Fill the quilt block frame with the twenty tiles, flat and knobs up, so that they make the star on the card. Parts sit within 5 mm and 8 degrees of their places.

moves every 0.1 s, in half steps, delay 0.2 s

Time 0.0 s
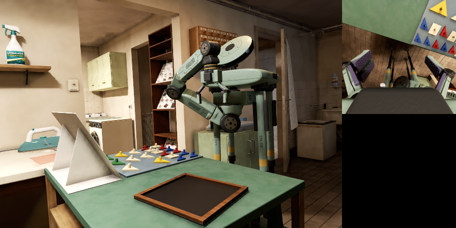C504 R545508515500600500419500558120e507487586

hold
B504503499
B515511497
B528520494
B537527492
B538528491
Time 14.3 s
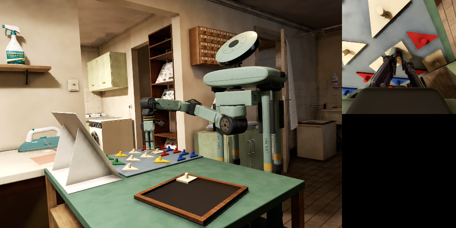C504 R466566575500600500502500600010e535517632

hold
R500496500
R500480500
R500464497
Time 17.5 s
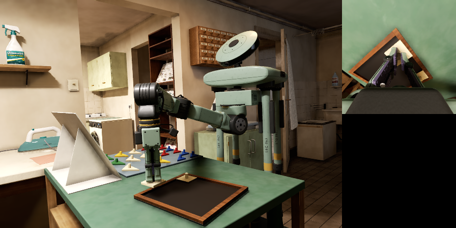C504 R481558424501600501484499599008e507511511

hold
hold
hold
hold
hold
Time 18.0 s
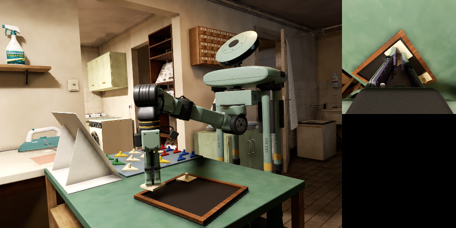C504 R481559422500600500484500599008e509512507

R502510501
R503520502500502500500
R503524502500504500500
R502524501
R500522500
R497516500
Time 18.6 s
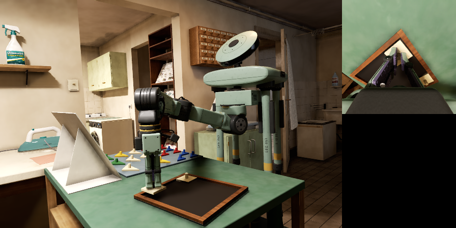C504 R482562422500600500485500599008e508514508

R497510500
R496508499
hold
hold
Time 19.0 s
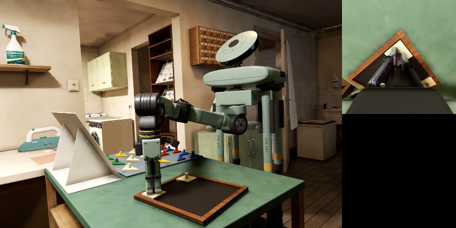C504 R481566422500600500486500599008e507515508

hold
R499500502500500500515
hold
hold
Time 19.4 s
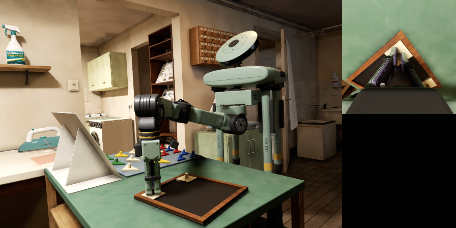C504 R481567422500600500486500599008e507516508

hold
hold
hold
R500496500
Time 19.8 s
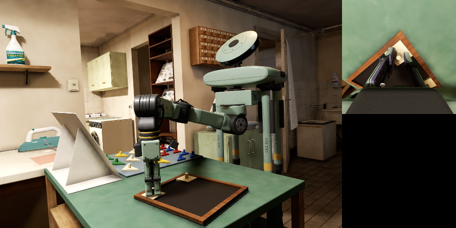C504 R481567422500600500486500599024e507516508

R500482500
R502466501
R500462510
R497468523499498502500
R491480548
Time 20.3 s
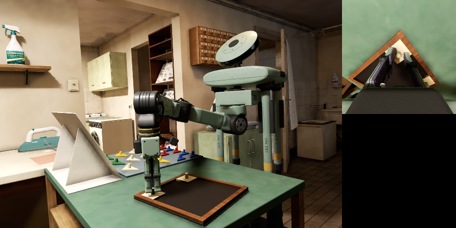C504 R481563423500600500486500599024e507514508

R488488571500498500500
R484494599501498498500
R483496618501496498500e462476622
R480498628
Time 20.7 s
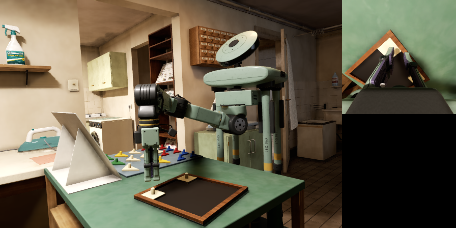C504 R479558432499600500485500599024e502510519

R480498631500498497500
R480500628500498497500
R481500627501496498500
R481500627
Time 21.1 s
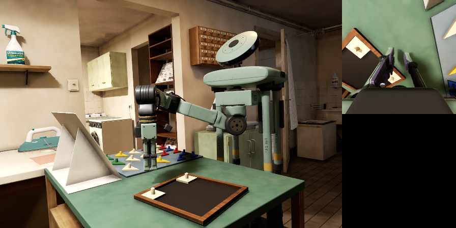C504 R476558458499600499483501598024e496506546

R480500628501498498500
R480500628501498498500
R480502628501496498500
R479502630
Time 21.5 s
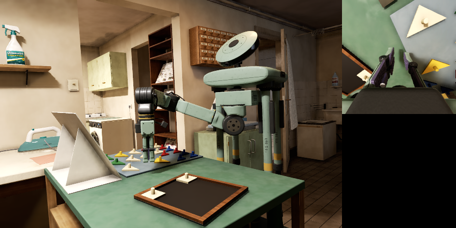C504 R472558485499600499481501598024e497505572

R480500628501496498500
R479500630
R481500627e549506588
R480500628503498500500
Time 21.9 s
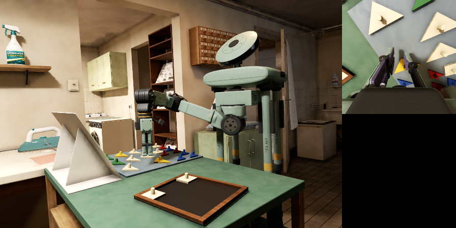C504 R468558512499600499478501598024e504507595

R480500628503496500500
R481502627501496498500
R481502624
R480502621500498500500
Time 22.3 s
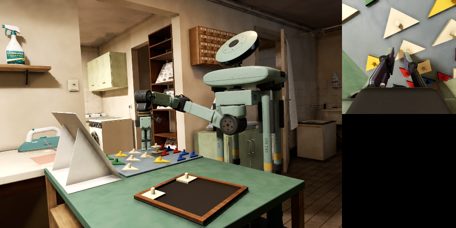C504 R464558539499600499476500597024e515509613

R484502609
R488504584503498500500
R492504557503498500500
R494504531
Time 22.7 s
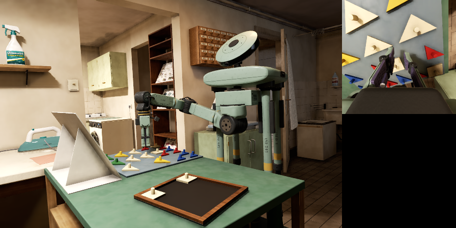C504 R460558566500600498475501597024e527514626

hold
hold
hold
B500502496
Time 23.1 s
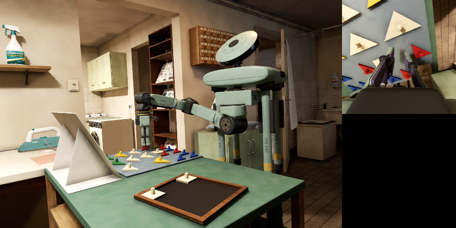C504 R459559572500600499474501596024e528515628

B500509483
B502518466
B504527450
B505533439
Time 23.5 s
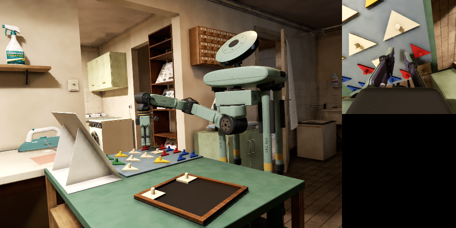C504 R459559574500600500475500597024e530514628

B505535436
B504533439
B503529447
B502521461
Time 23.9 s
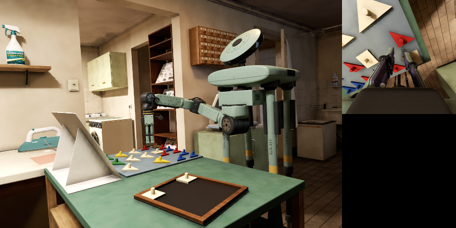C504 R466559590500600500492500600024e544514632

B502510480
hold
hold
hold
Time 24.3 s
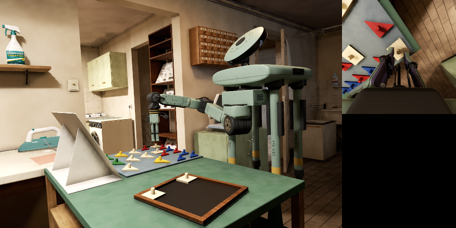C504 R472558601499600500504500600024e555514634

hold
hold
R500504500
R501518498
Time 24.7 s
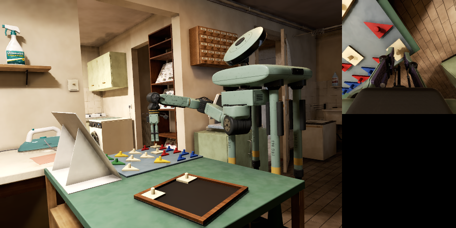C504 R471559601500600500503500600024e554514634

R501532496
R501536496
R499528497
R500514500
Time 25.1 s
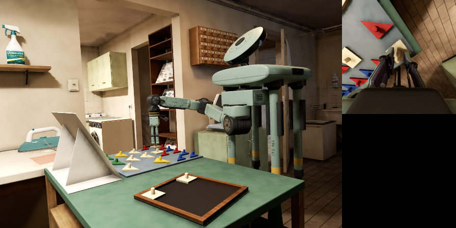C504 R472563600500600500503500600024e554516634

R500506500
hold
R500500500
R500498500500500500476
hold
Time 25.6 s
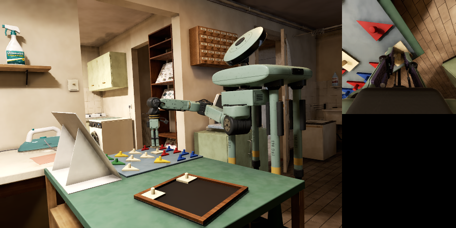C504 R472566600500600500503500600024e554518635

R500500500
hold
hold
hold
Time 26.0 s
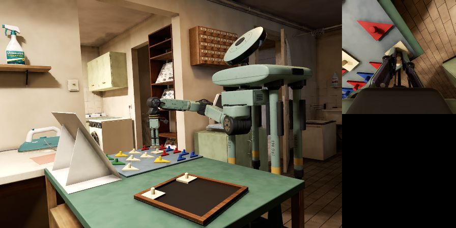C504 R472566600500600500503500600011e554518635

hold
hold
R500498500
R500482500
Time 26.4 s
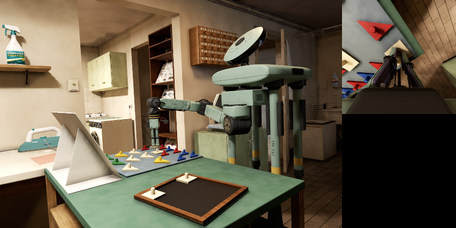C504 R472566600500600500503500600009e554518635

R500464500
R503460491
R508468477500498500500
R516478457
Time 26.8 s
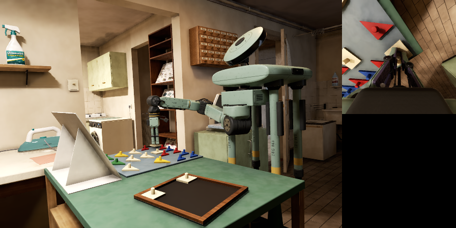C504 R472562600500600500503500600009e554516634

R524486434500496500500
R536494409500496500500
R542498392
R546498382498496499500e475478482
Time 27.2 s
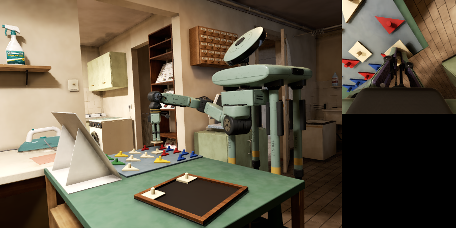C504 R475557591499600500502500600009e554513633

R545500384e468476477
R545500384498496499500e461476473
R544500380e451474465
R545500384499496497500e447472459
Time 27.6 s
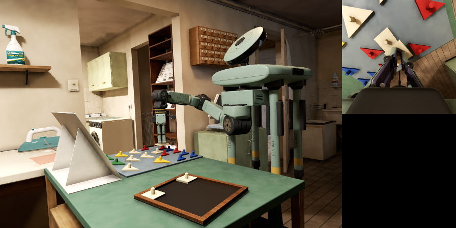C504 R484557568499600500499500600009e549509630

R546500382e431492455
R546500382498496499500e421506449
R544500380e418502438
R544500382498496499500e412510427
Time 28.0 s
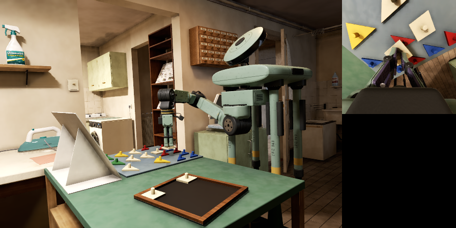C504 R493557543500600501497499600009e537504622

R546500382e418500416
R545500384498498499500e419506406
R545500384500496500500e424506395
R544500380e435494387
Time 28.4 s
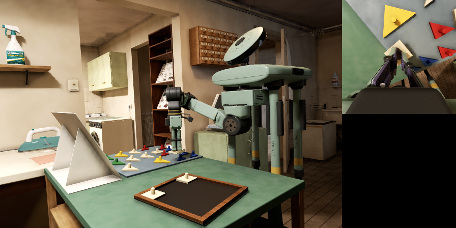C504 R503557518500600500494500600009e519504606

R544500382497496501500e440508380
R545500384e451510379
R545500384498496499500
R543500384
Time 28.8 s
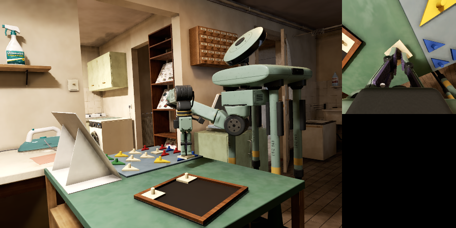C504 R512557493500600501492499600009e504505582

R544498382498496499500e481514367
R543500384e488522372
R546502382497496501500e505508372
R545500384e519496379
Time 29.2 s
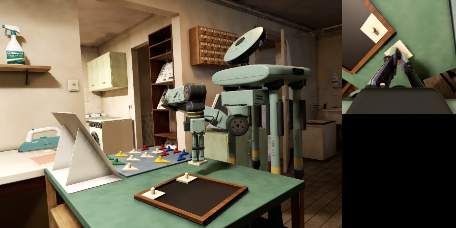C504 R523557465501600501489499599009e498506547

R542498386497496501500e528498384
R539502389
R537508401498498499500
R529510421497498501500
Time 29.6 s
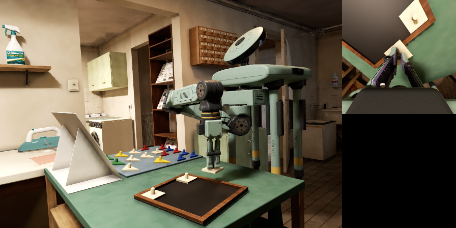C504 R532557443500600501487499599009e501506527

R517512449497498501500
R506506472497498501500
hold
hold
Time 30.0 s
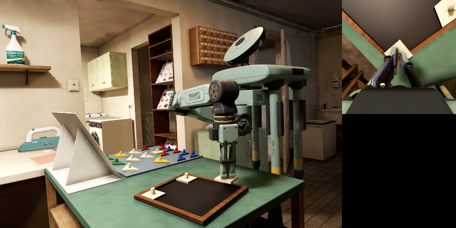C504 R538559426500600501485499599009e508507511

hold
hold
hold
hold
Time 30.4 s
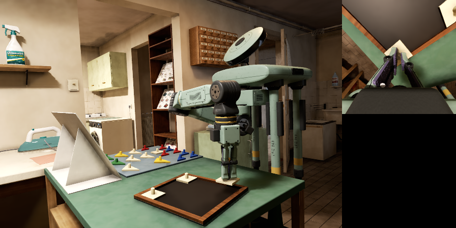C504 R538559425500600500485500599009e508507510

R502510501500502500500
R502520501500504500500
R502526501
R501524503500502500500
R501522503
R500518500
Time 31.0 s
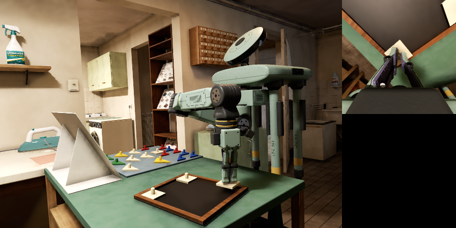C504 R539562425500600500487500599009e508509510

R503512499
R504506500
R504504500
R502502501
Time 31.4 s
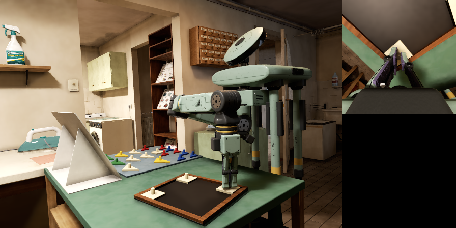C504 R539566426500600500487500599009e507511510

hold
hold
R500500500500500500515
hold
hold
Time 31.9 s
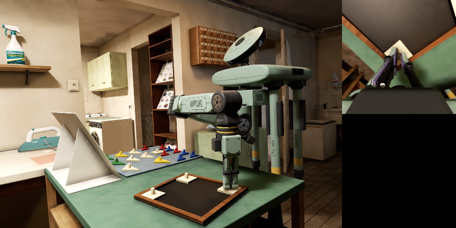C504 R539567426500600500487500599009e507511510

hold
hold
hold
R500492500
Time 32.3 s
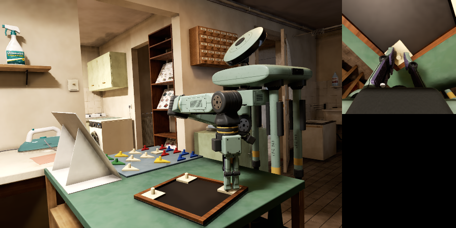C504 R539567426500600500487500599024e507511510

R500474500
R498464506
R494466515
R484476532
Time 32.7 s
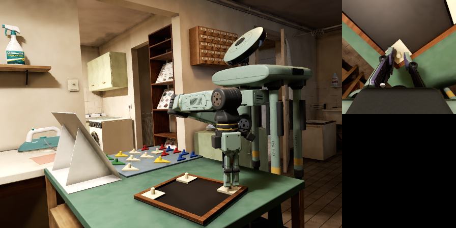C504 R539563426500600500487500599024e507510510

R474484552
R463492578
R453496600
R445498614
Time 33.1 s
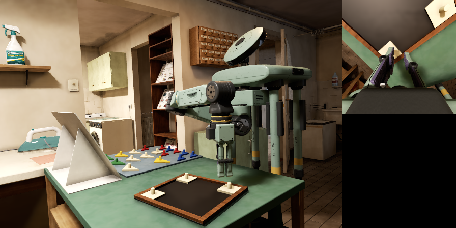C504 R535558434500600500487500599024e505507517

R444500616
R444500616
R444500618
R444500616
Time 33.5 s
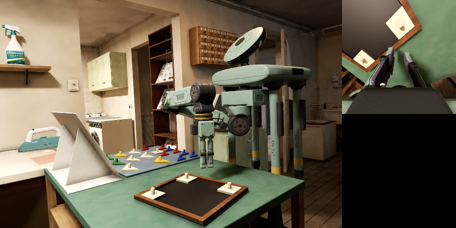C504 R524558458500600499487501599024e498507540

R444502618
R444500618
R444500616
R444500618e536520616
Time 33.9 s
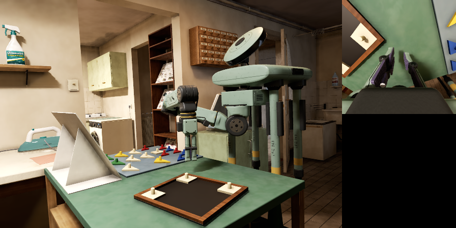C504 R513558482500600499487501599024e498511568

R445500614e554494614
R444500616e564490611
R443500620e563506600
R444500616e570494588
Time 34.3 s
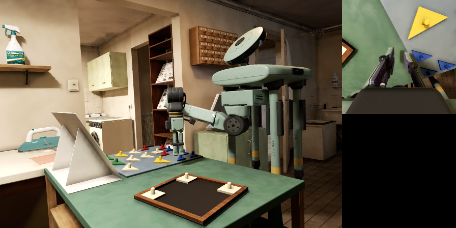C504 R501558507500600499487501599024e506514593

R444500616e573492580
R447500615e563508566
R445502614e567496557
R446504612e564488547
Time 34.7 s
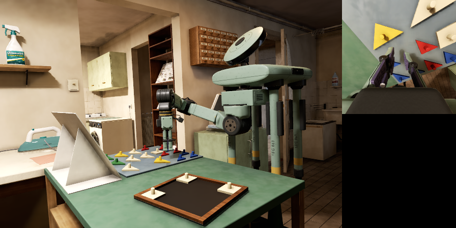C504 R490558532500600499487501599024e521514613

R451504603e549498535
R457508588e533514527
R468512565
R482510538
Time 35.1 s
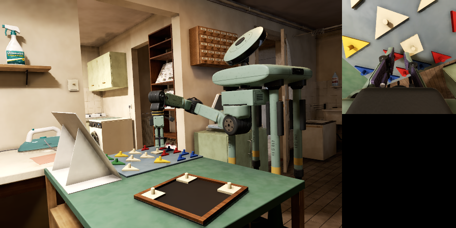C504 R479559555500600499487501599024e534514624

R493504514
hold
R500500500
R500500500
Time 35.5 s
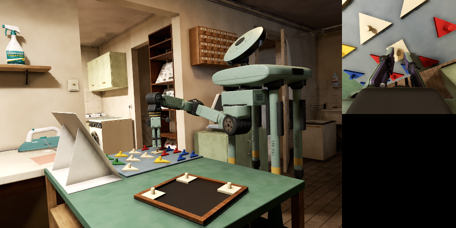C504 R476560562500600500487500599024e537517626

hold
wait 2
R500514500
R500526500
R500528500
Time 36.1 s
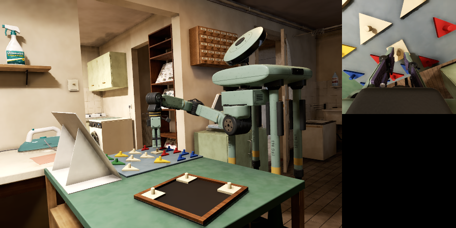C504 R476560562500600500487500599024e537517626

R500522500
R502512501
hold
R500500500
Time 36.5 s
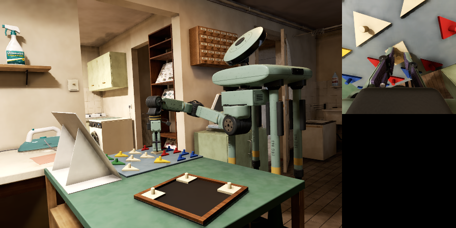C504 R475565562500600500487500599024e537519627

hold
R498500499500500500476
R500500500
hold
hold
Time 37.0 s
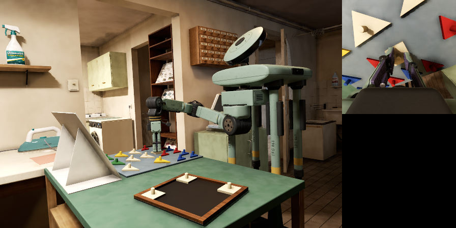C504 R476566562500600500487500599020e537520627

hold
hold
hold
hold
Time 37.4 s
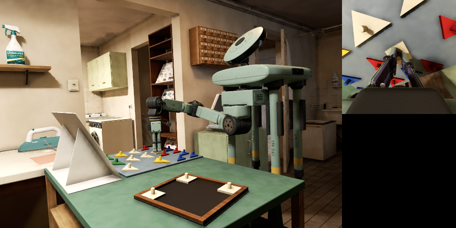C504 R476566562500600500487500599010e537520627

R500498500
R500482500
R501464498
R502462490
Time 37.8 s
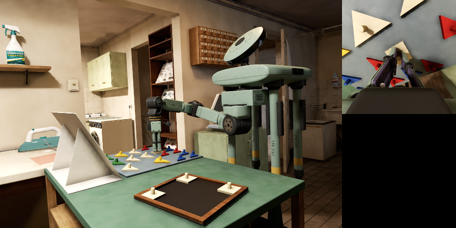C504 R476566562500600500487500599010e537519627

R505468476500498500500
R510478450500496500500
R517486425500496500500
R523494398500496500500
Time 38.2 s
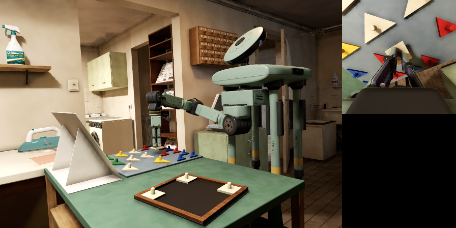C504 R477558557500600500486500599010e534515624

R525498379500496500500
R527500369500496500500e435472429
R527500374498496499500e439472424
R529500370498496499500
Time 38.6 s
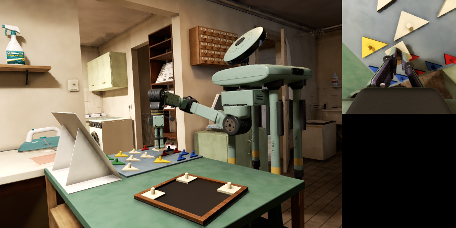C504 R481557536500600501483499599010e525512616

R529500370498496499500
R529500370498496499500
R528498372
R528500372497496501500
